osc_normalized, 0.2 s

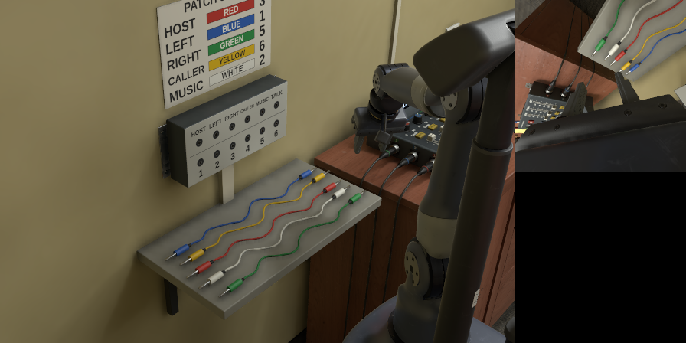R 396 -200 172, 33 -20 -92, 55 84 1, 51. Camera -412 912 953, 62 -58 -53, -68 -73 0

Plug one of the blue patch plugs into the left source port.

[0.195, 0.017, -0.166, -0.100, -0.143, -0.234, 0.49]
